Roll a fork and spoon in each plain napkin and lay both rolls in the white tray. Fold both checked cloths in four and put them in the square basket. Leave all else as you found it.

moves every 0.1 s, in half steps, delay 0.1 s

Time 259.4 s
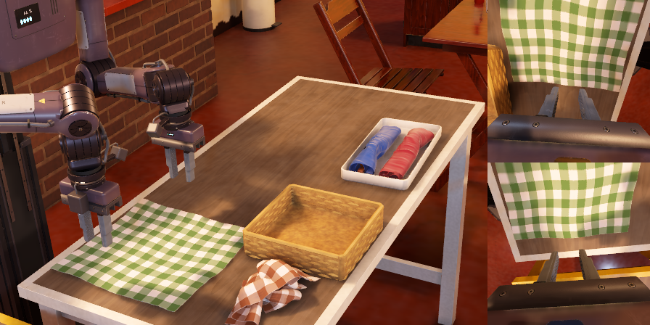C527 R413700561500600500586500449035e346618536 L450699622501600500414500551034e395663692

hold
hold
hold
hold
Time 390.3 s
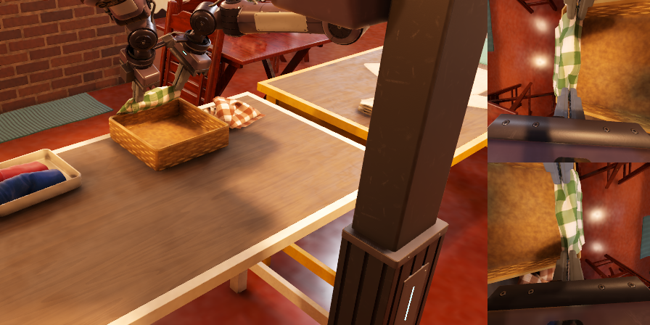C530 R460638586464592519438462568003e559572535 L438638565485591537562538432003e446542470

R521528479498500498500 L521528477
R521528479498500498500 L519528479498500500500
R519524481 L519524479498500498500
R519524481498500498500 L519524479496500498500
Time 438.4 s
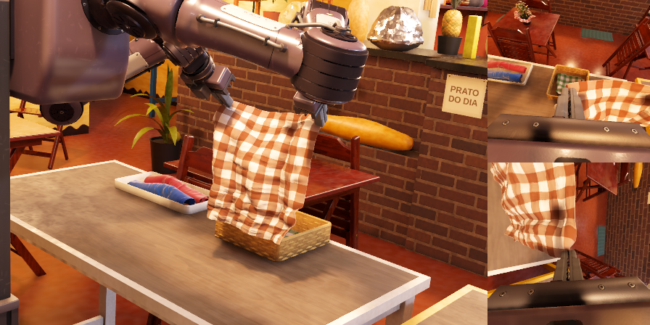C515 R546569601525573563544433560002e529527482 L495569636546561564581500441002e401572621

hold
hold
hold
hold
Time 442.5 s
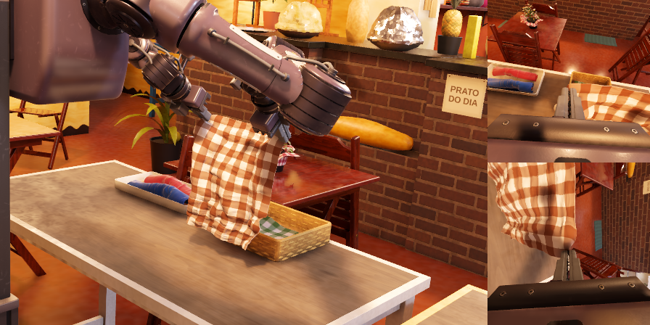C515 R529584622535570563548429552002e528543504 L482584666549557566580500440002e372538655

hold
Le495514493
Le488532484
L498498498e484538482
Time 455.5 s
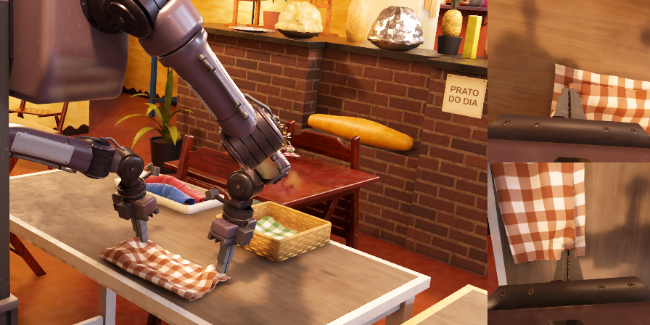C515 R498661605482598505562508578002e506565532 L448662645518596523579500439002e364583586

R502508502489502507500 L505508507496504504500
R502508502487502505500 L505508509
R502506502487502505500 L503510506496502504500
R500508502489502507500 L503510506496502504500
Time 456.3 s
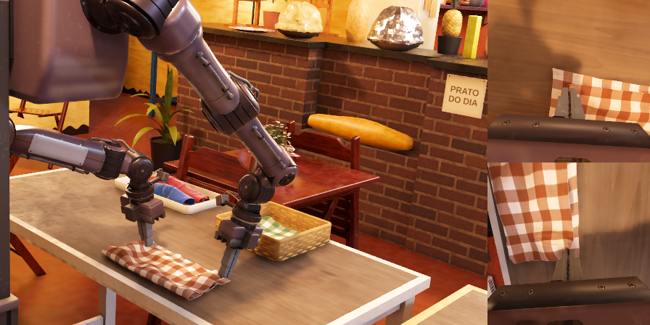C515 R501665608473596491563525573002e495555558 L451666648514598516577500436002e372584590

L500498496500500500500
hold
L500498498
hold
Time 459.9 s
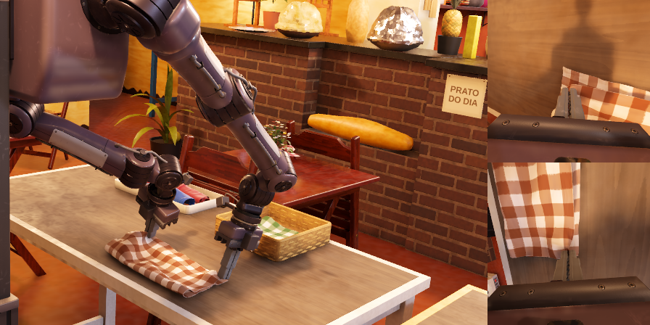C515 R500666607472595488563528573002e493553561 L451660651480588542569544442002e380579613

hold
hold
hold
hold
L498498498500500500514
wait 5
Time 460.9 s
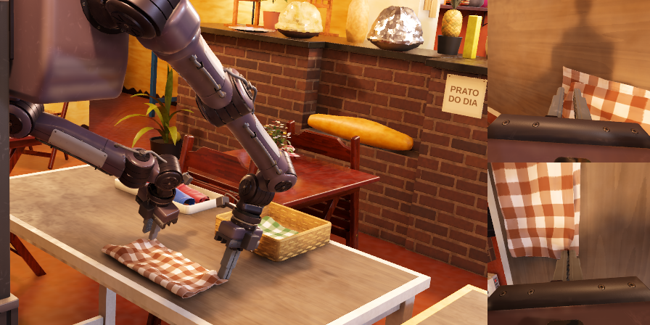C515 R500666607472595488563528573002e493553561 L451660650480588542569543442016e379579613

hold
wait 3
L500492500500500500507
L502486500500500500514
L504482500
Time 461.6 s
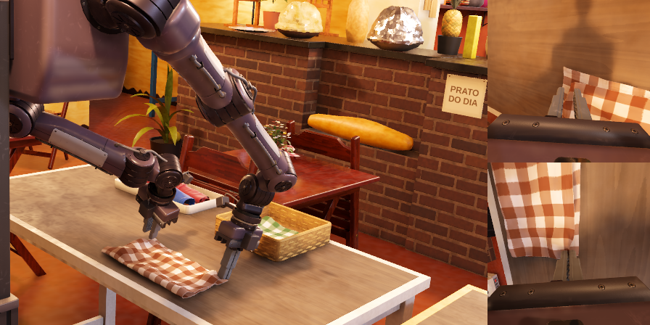C515 R500666607472595488563528573002e493554561 L451659651480588542569544442016e379579613

L506482501
hold
hold
L498498500
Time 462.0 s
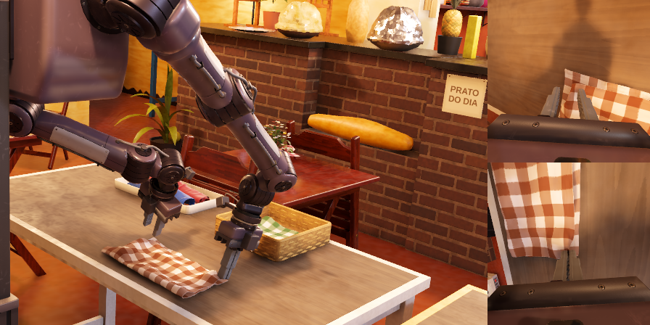C515 R500666607472595488563528573002e493553561 L452656651480588542569544442030e379579614

hold
hold
hold
R497496494500500500511
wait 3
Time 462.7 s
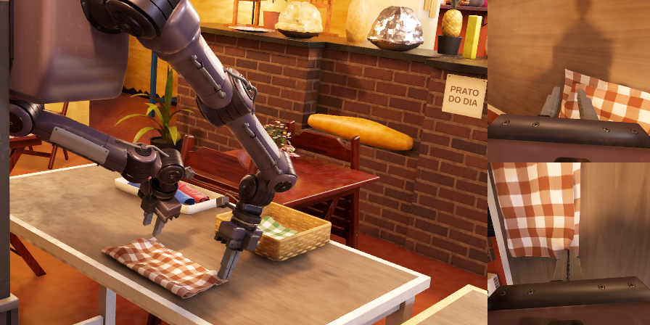C515 R500666606472595488563528573002e493554561 L452656651480588542569544442030e379579614

hold
R496494496
hold
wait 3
R513488506507502495500e517512478
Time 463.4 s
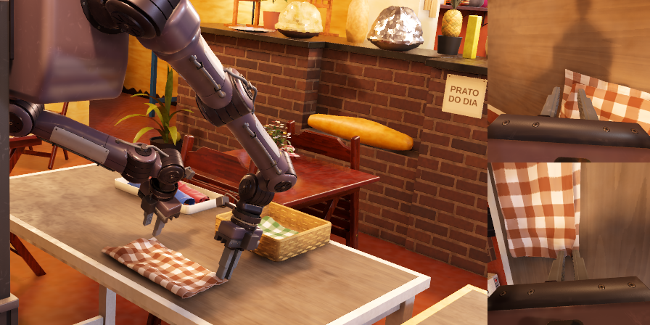C515 R499666607472595488563528573013e493553561 L452656651480588542569544442030e379579614

R506484501507502495505e532526453
R490480485504500496500e546530435
R488476484507500495513e546524431
R491466491511504493500
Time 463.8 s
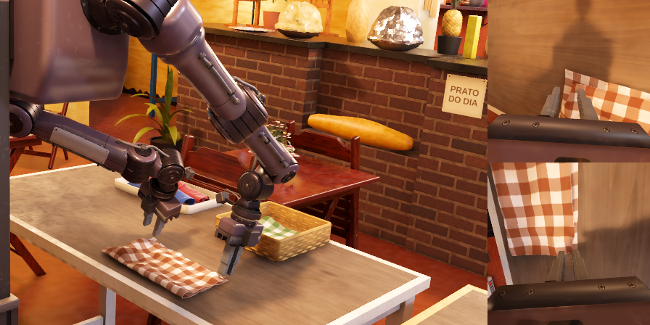C515 R500663606476597492564522573013e499559551 L452656651480588542569544442030e379579614

R494458497511508491512
R496460498511508491500
R494468499509506493500
R496480500
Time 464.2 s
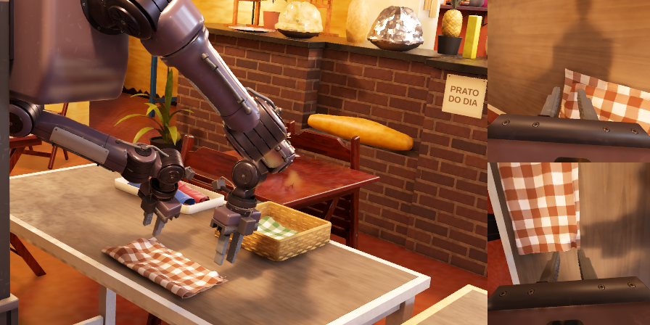C515 R500655605482598501569512571030e507562535 L452656651480588542569544442030e379579614

hold
hold
hold
R498498498
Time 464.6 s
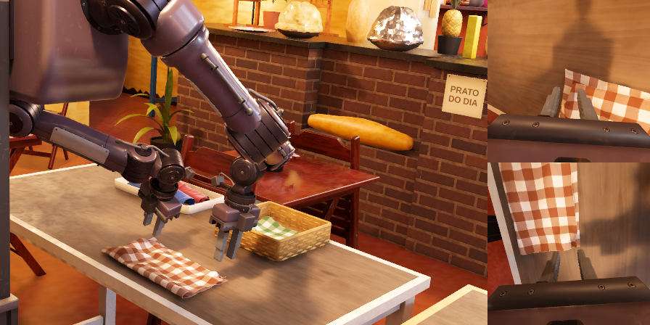C515 R499654606483598502570511571030e508563533 L452656651480588542569544442030e379579614

hold
hold
R496496496
hold
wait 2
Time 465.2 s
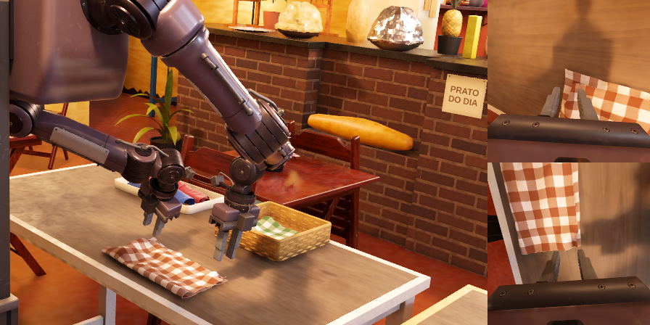C515 R499653605483598502570511571030e508563532 L452656651480588542569544442030e379579614

L498498496
L501498492 B501502500
L501500488 B502505500
L504500486 B504507500
L504500484 B505508500
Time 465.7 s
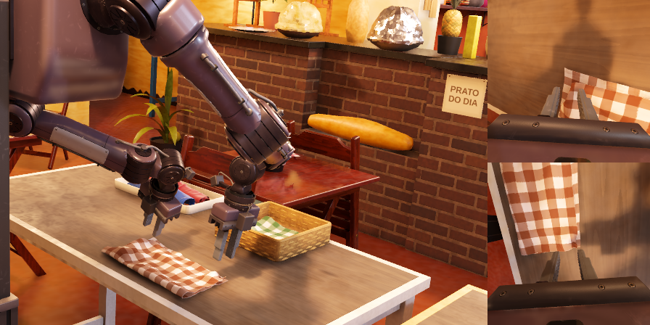C515 R499653606483598502570511571030e508563533 L452656650480588542569544442030e379579615

L506498481 B506510500
L507498475 B506511500
L507498471 B506512500
L507498471 B507513500
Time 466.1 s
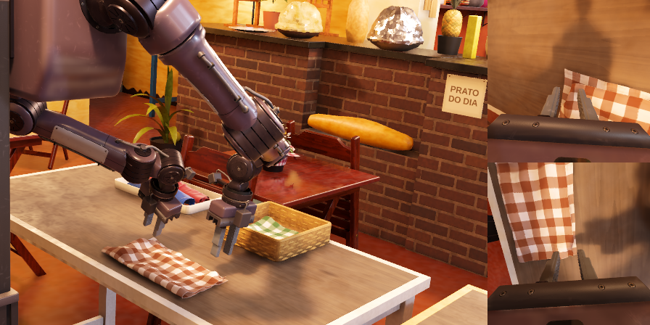C515 R497653611483598502570511571030e506563538 L452656651480588542569544442030e379579619

L509498471 B507514500
L509498471 B507513500
L507500473 B507512500
L505498472 B507512500
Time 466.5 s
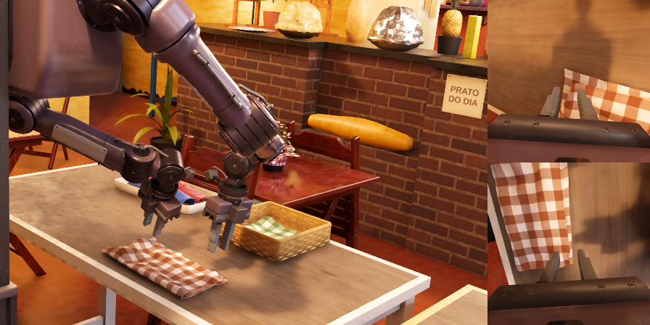C515 R495653618483598502570511571030e504563544 L452656651480588542569544442030e379579625

L507498473 B506511500
L507498477 B505510500
L504498480 B505508500
L502498486 B504507500
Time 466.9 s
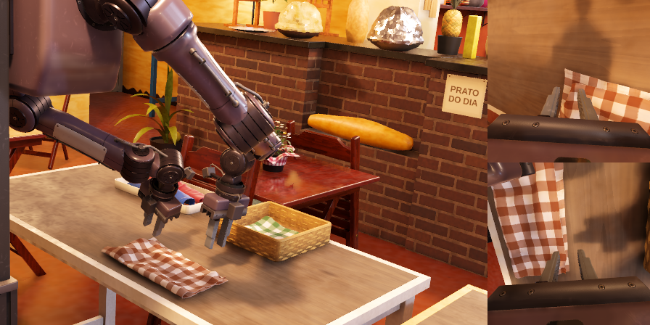C515 R493653623483598502570511571030e502563550 L452656651480588542569544442030e379579630

L501500490 B502505500
L501500494
hold
hold
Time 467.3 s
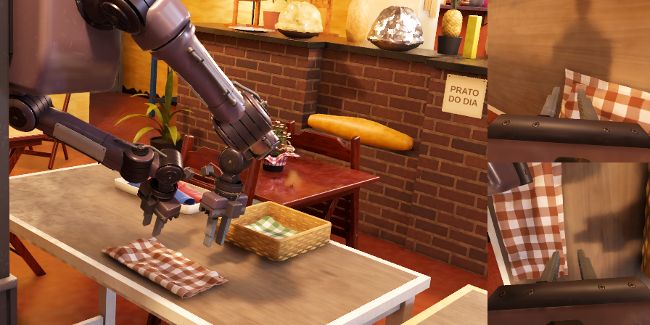C515 R492653625483598502570511571030e502563552 L452657651480588542569543442030e379580631

hold
hold
hold
R498498500 L498498500
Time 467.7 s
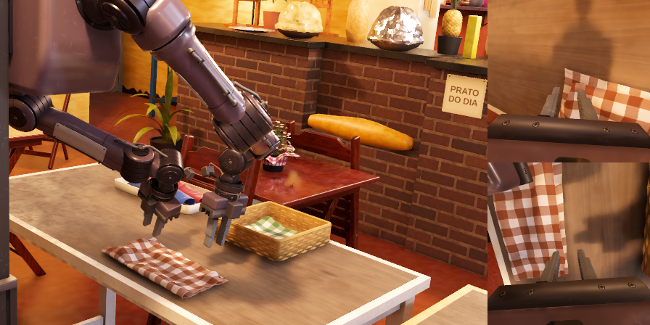C515 R493653624483598502570511571030e502563552 L452656651480588542569544442030e379580631

hold
hold
hold
R496498500500494500500 L497498492498504498500
R496498502502486500500 L496496485494508497500
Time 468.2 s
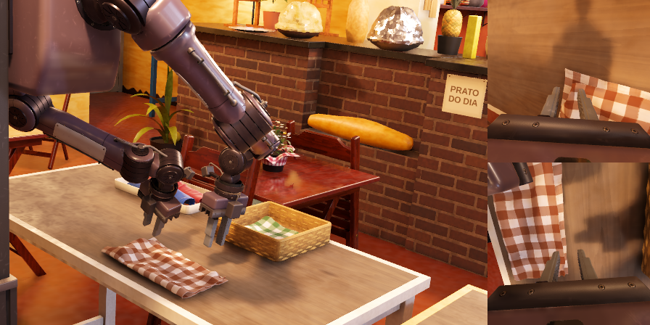C515 R493653624483598502570511571030e502563552 L452656651480588542569543442030e379580631

R494498503502480498500 L492496479490512497500
R492498503502474498500 L491498473491516495500
R490496503504472498500 L491496471489518493500
R492498503504472498503 L491496471489518495503
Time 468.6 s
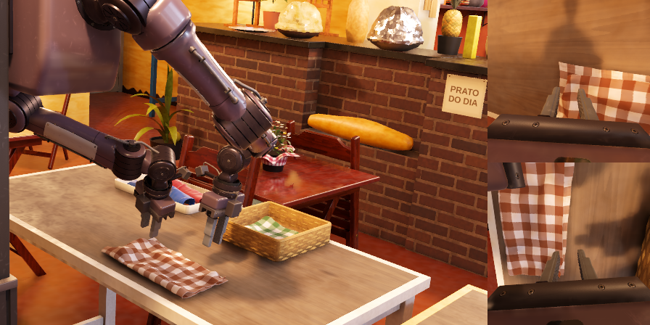C515 R491653625483599501556509582030e502562554 L451656646487592538564537432030e373580630

R494498503502472500500 L492496469489516495500
R494498503502474500500 L492496469489516495500
R491498505504474498500 L491496471489518495500
R492498503504472498500 L491496471489518495500
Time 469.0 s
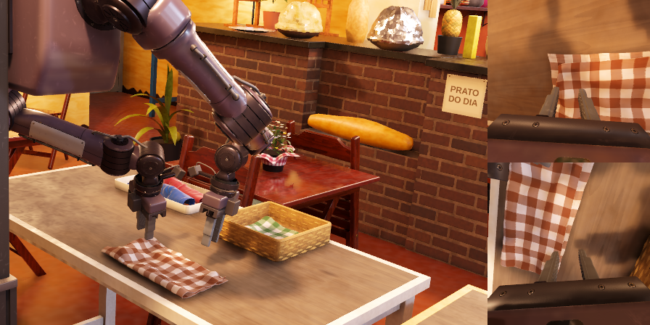C515 R490653626483599499538507592033e502561556 L449655639495595530555528421033e365581626

R492498503502472498500 L492496469491516495500
R492498503502474498500 L492496469491516495500
R492498503504474500500 L492496469489516495500
R491496505504472500500 L492496469489516495503
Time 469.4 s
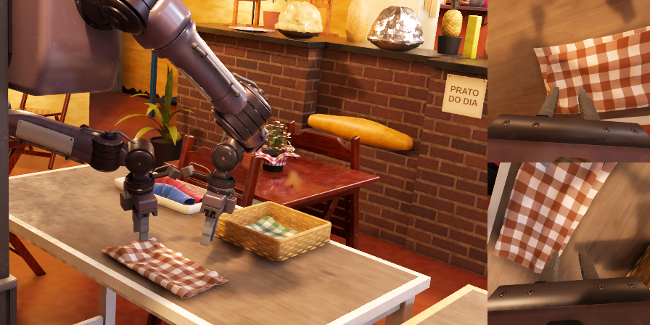C515 R488653628485599498518505598033e501559559 L448654633503597522545519413033e359582621

R492498503502472498500 L492494469489518495500
R492498503502472498503 L492494469489518495500
R494498503504472498500 L492496469489516495500
R494498503504474500500 L492496469489516495500
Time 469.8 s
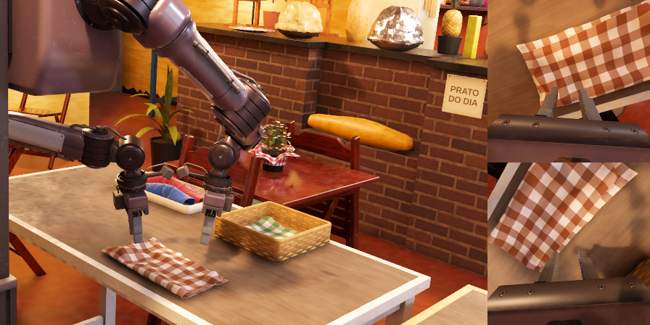C515 R487653629486599497496502600033e501558561 L446653626509599513534509406036e353582612

R492498503502474500500 L494496469489516495500
R488500503502472498500 L497498471491510495500
R485502504502472498500 L503500476494494497500
R483504504502472500500 L506504481498480498500
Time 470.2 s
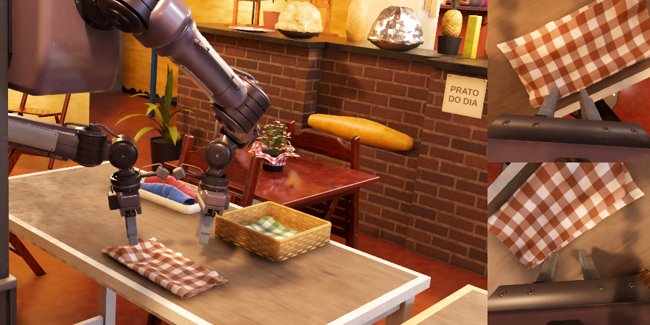C515 R485653630487599496475500597036e500557564 L445653620513599504526500403036e350582603

R481504504500472500500 L512506483500474500500
R479506504500472500500 L514506486500472500500
R479506504500474500500 L514506486500472500500
R480506502500474500500 L512506483500472500500
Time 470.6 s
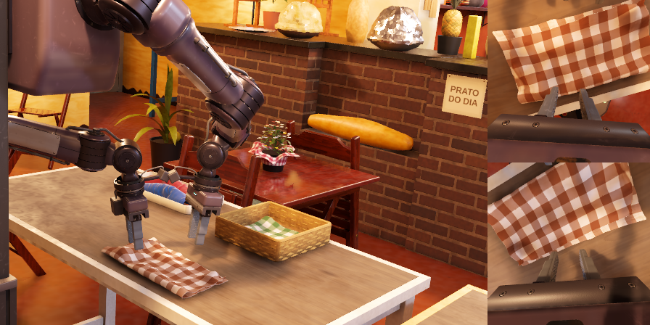C515 R481654631488599494455500589036e498556568 L448654617513599506545500411036e352582604

R479504504500472500500 L514506484502472500500
R479504504500472500500 L514506484502472500500
R479506504500472500500 L514506486500472500500
R481506504500474500500 L512506485500474500500
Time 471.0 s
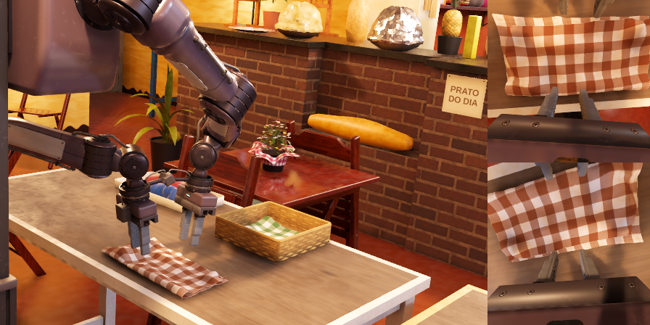C515 R477656632489599491439500579036e494555572 L451656614511599509561501420036e357583607

R484504502500480500500 L510504487500480500500
R488502501502486500500 L507502489500486500500
R494500499502492500500
R498498498500498500500 L500500498500498500500
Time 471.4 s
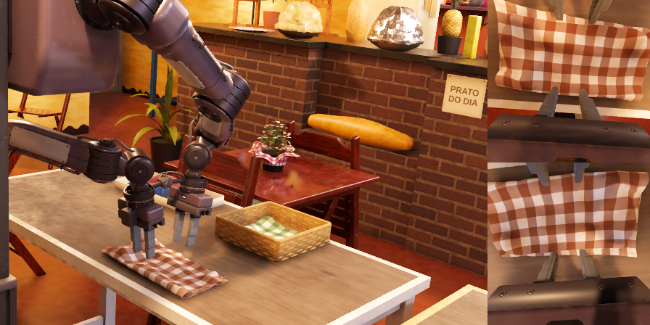C515 R474657633491599490427500568036e491555575 L453657611509599510573500432036e361584606

hold
L498498498
hold
hold
R498508498 L500508500
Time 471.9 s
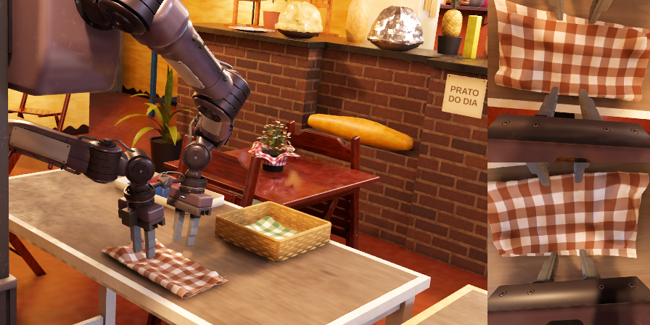C515 R474657633490599490427500568036e491555576 L453657611509599510573500432036e361584606

R498518496 L502518500
R498526496 L502528500
R500530496500502500500 L504532502500502498500
R500530496 L502530502
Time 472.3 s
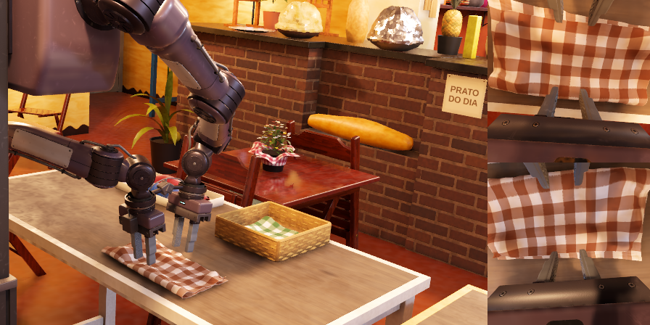C515 R474662633490599490427500568036e489556576 L454662612509599510573500432036e362584605

R500524496 L502524500
R498518496 L500518500
R500514498 L500512500
R498508498 L500508498
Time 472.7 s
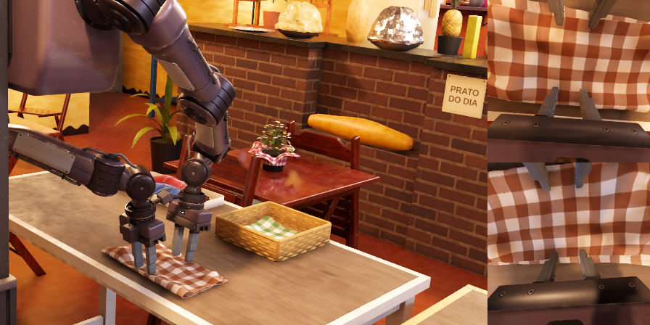C515 R474667633490599490427500569036e484557578 L454667612510599510573500431036e364584603

R498504498 L498506498
hold
hold
hold
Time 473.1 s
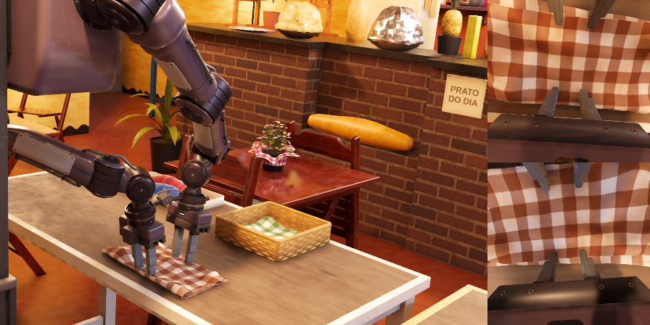C515 R474668633490599490427500569036e482557579 L454668612510599510573500431036e364584602

R498502498500502500496 L498504498500500502496
hold
hold
L498502500
hold
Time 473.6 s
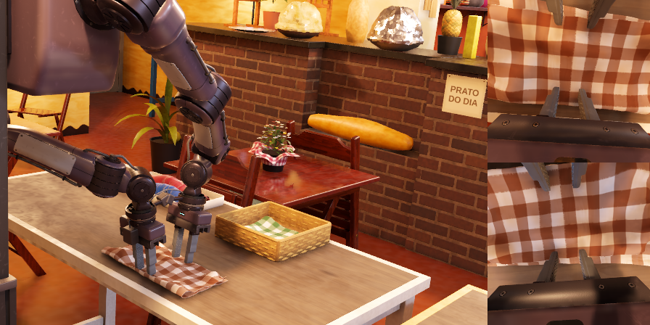C515 R474668633490599490428500569032e482557579 L454668612509599510573500431032e365584603

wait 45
R500504496500500500496 L498504500500500500496
hold
hold
hold
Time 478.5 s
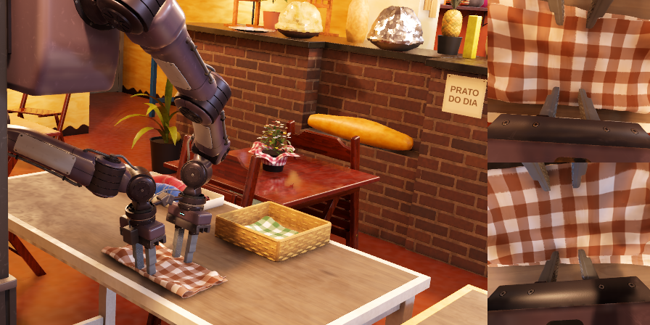C515 R474668633490599490428500569028e482557579 L454668612510599510573500431032e365584602

R500504496500500500497
hold
R498504496500500498497 L498504500500500500496
hold
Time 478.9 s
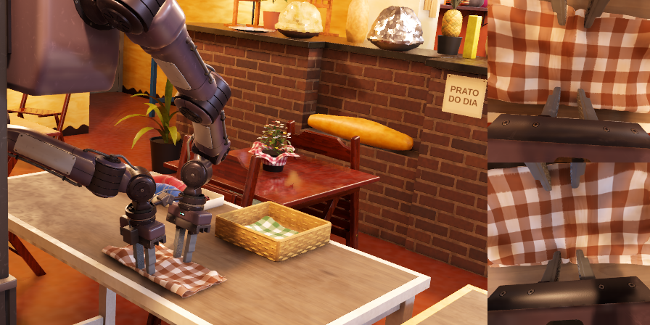C515 R474668633490599490428500569026e482557579 L454668612510599510573500431029e365584602

R498504496500500500500 L498502498500500500497
hold
R498504496500500500497 L498504500500502500497
hold
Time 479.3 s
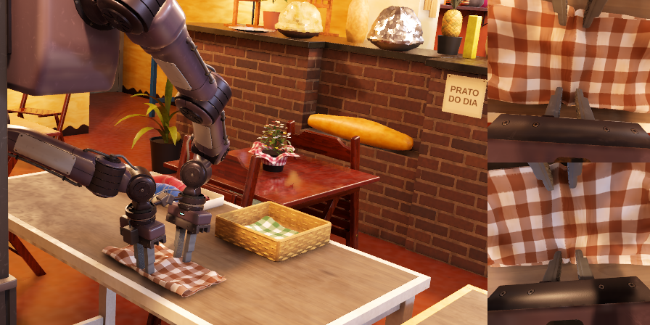C515 R474668633491599490428500569023e482557579 L454668612510599510573500431022e364584602

hold
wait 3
R500504496500500500495 L498504500502500500497
hold
hold
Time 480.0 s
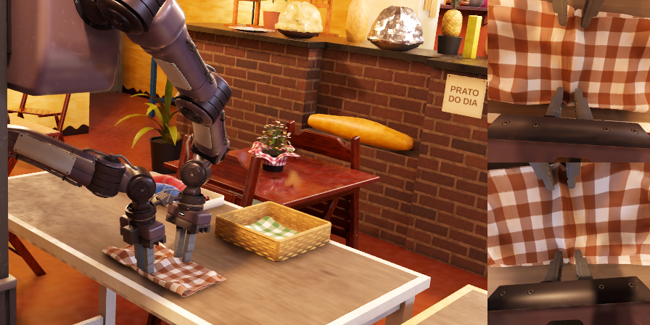C515 R474668633491599490427500569020e482557579 L454668612510599510572500431019e364584603

hold
hold
hold
R500504496500500500496 L498504498500500500496
hold
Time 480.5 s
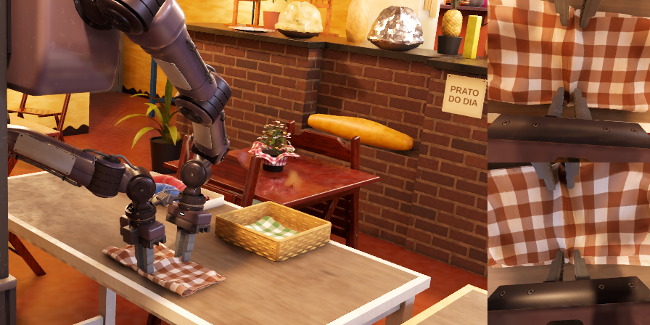C515 R474668633491599490427500569016e482557579 L454668612510599510572500431016e364584603

L496504500500500500497
hold
R499504494500500500496 L498504498500500500497
hold
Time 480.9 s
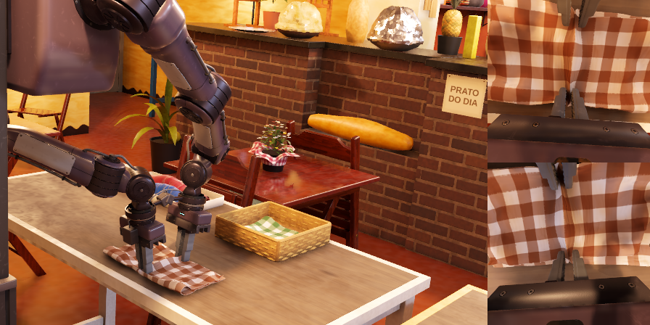C515 R474668633490599490427500569012e482557579 L454668612510599510572500431010e364584602

R498504496500502500497 L496504500500500502497
hold
R500504496500500500500
hold
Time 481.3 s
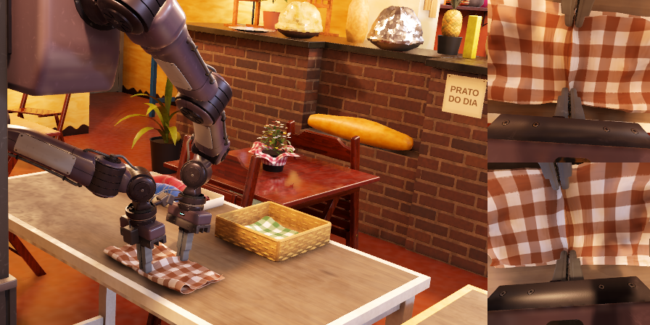C515 R474668633490599490428500569003e483557579 L454668612510599510572500431002e365584602

R498504496500500500497
L496504500500500500504
hold
R500504496500500500504
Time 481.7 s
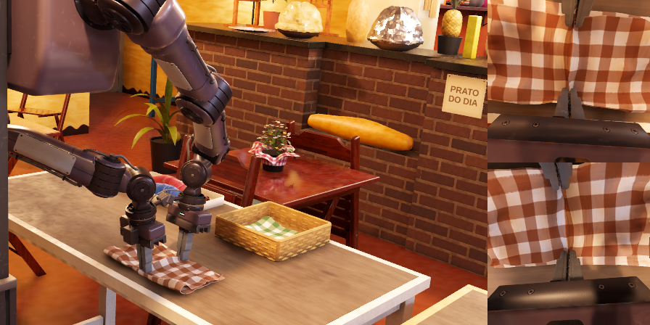C515 R474668633490599490427500569002e483557579 L454668612510599510572500431002e364584602

hold
hold
hold
hold
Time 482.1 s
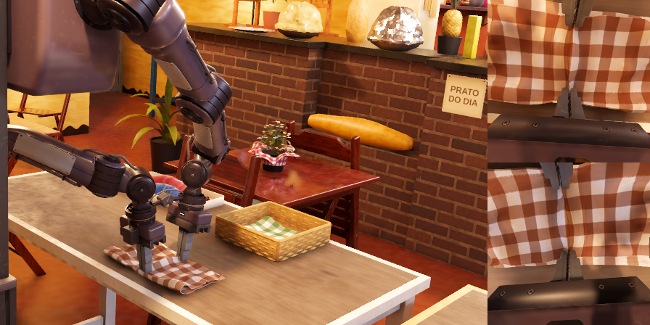C515 R474668633490599490427500569002e483557579 L454668612510599510572500431002e364584602

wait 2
R498500496500500500490 L496500500500500500490
R498496496 L496496500
R500488496 L498488500
R500482496 L498482498
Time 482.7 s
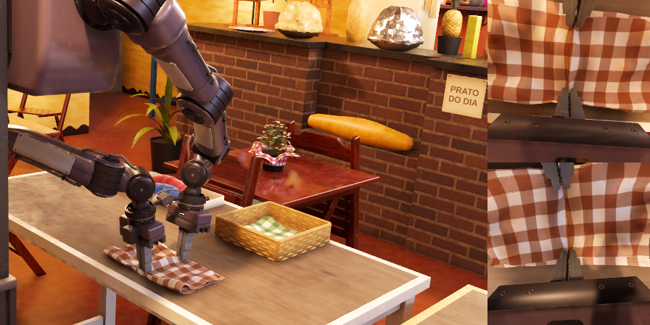C515 R474668633490599490427500569002e483557579 L454668612510599510572499431002e364584602

R498478496 L498478498
R498474496 L498476498
R498470498 L498472498
R500468498 L500470498
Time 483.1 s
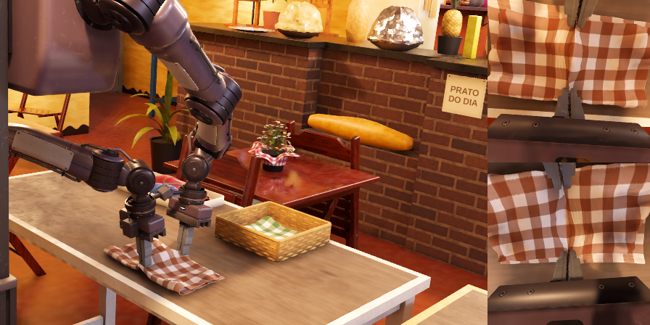C515 R474663633490599490427500569002e488556576 L454663612510599510572499431002e362584604

R498468498 L500468498
R498466498 L500468500
R498466498 L498468500
R500468498 L498468498
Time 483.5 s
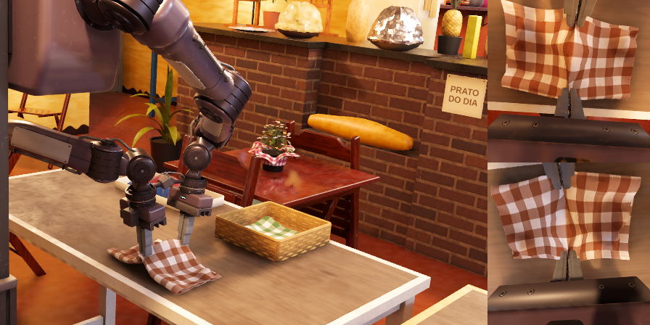C515 R474656633490599490427500569002e492555574 L454656612510599510572499431002e361584606

R498476498 L500474498
R500482498 L500482498
hold
hold
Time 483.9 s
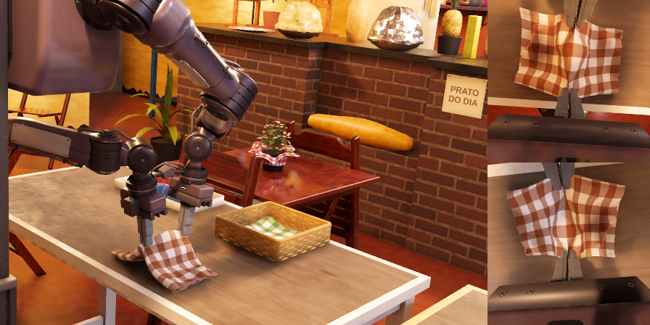C515 R474651633490599490427500569002e495553573 L454651612510599510572500431002e360584608

hold
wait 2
R496500500
hold
hold
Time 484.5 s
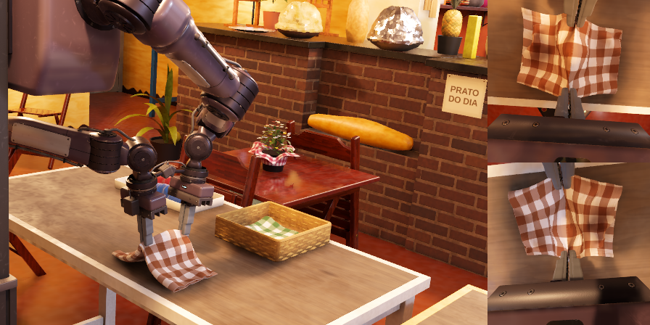C515 R474651633490599490427500569002e495553574 L454651612510599510572500431002e360584608

hold
hold
R500490498 L498490498
R500480498 L498480498
R500470498 L498472500
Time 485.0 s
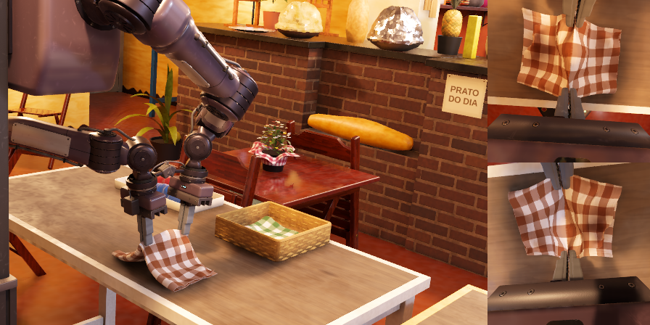C515 R474650633490599490427500569002e495553574 L454650612510599510572499431002e360584609

R498466498 L498466500
R498462498e513482506 L498464498
R498462498e517474508 L498464498
R498464498e517470510 L498464498
